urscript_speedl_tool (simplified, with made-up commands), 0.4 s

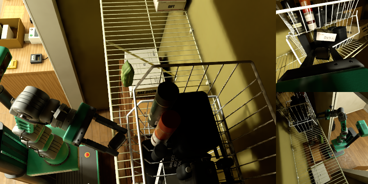R -2 650 173, 91 26 -31, -33 0 -95, 58. Camera 2413, 8 89 46, 100 -8 0

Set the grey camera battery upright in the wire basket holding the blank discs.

speedl(in_tool([0.029, -0.002, 0.115, 0.00, 0.07, 0.01]), a=5)
rq_move(142)
